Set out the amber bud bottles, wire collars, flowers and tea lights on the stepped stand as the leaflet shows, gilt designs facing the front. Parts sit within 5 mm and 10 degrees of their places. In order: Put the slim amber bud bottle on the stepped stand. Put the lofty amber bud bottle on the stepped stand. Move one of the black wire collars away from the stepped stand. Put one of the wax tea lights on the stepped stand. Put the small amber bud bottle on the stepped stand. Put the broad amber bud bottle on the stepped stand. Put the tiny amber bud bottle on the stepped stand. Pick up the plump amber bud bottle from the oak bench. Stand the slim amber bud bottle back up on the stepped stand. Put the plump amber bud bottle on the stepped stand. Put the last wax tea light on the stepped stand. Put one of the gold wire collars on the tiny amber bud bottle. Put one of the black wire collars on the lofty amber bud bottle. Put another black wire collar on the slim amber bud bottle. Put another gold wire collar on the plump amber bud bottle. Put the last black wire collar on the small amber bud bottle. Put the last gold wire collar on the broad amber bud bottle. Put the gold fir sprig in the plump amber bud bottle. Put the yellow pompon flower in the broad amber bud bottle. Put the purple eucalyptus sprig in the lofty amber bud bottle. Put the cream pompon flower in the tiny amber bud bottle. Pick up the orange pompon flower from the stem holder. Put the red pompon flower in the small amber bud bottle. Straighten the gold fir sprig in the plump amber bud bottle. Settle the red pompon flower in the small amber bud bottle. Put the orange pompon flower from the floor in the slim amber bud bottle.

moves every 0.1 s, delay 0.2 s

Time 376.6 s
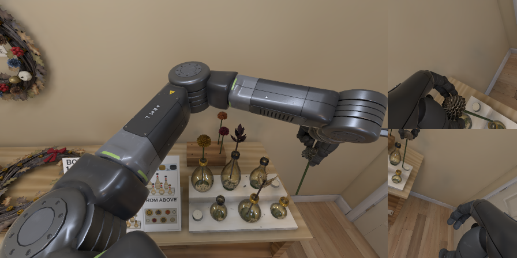C537 R634558223500600500530500595043t515518624i524576626m507576625r490540566l479539560e608553139 L585585326506600504453507412038t515480624i524427625m506427626r490460565l479461559e498538339 E543537

L499501500
hold
hold
hold
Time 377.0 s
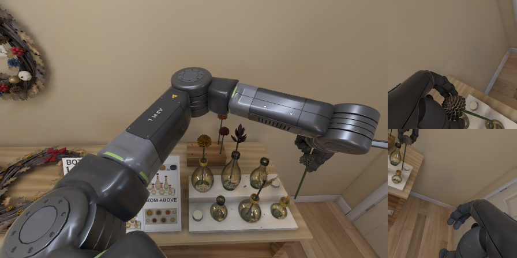C537 R634558223500600500530500595043t515518624i524576626m507576625r490540566l479539560e608553139 L585589326506600504453507412038t515480624i524427625m506427626r490460565l479461559e500542339 E543537

hold
L497499501
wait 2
L498499500
hold
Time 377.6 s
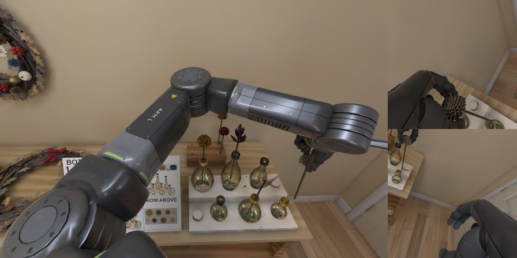C537 R634558223500600500530500595043t515518624i524576626m507576625r490540566l479539560e608553139 L585589326506600504453507412038t515480624i524426625m506427626r490460565l479461559e499542339 E543537

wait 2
L498500500501500501500
L499501499502500502500
L499502499502500503500
L499504500503499503500
L499504500503499503500
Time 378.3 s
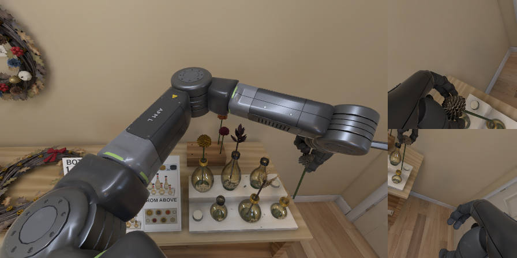C537 R634558223500600500530500595043t515518624i524576626m507576625r490540566l479539560e608553139 L585590326505600506453507412038t515480624i524426625m506427626r490460565l479461559e500542339 E543537

L499504499503500503500
L499503499503500503500
L499502500502500502500
L499502500501500501500
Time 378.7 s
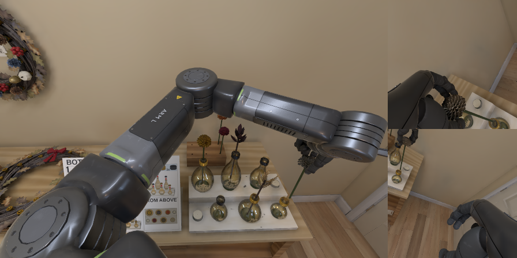C537 R634558223500600500530500595043t515518624i524576626m507576625r490540566l479539560e608553139 L585592326500600509453508412038t515480624i524426625m506427626r490460565l479461559e502542337 E543537

L498504500501500501500
L498507500
L499509500e502501499
L499509500
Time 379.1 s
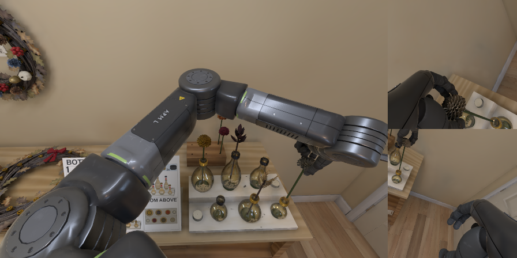C537 R634558223500600500530500595043t515518624i524576626m507576625r490540566l479539560e608553139 L585593326498599512453509412039t515480624i524426625m506427626r490460565l479461559e504542337 E543537

L498505500
hold
hold
hold
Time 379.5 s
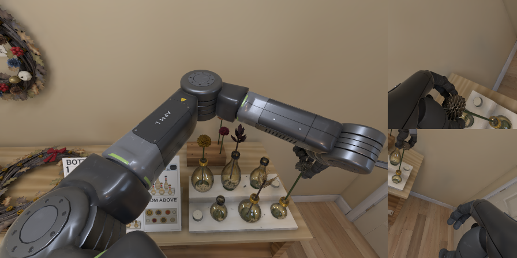C537 R634558223500600500530500595043t515518624i524576626m507576625r490540566l479539560e608553139 L585597326497599512453509412039t515480624i524426625m506427626r490460565l479461559e504543337 E543537

L499504500
L499510500
L499519500
L499526500
L499533499
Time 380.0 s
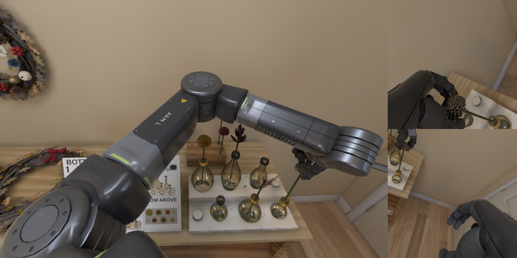C537 R634558223500600500530500595043t515518624i524576626m507576625r490540566l479539560e608553139 L585599326497599512453509412039t515480624i524426625m506427626r490460565l479461559e505544337 E543537

L499535499e505518499
L499533499e504517499
L499527500e503513499
L498519500
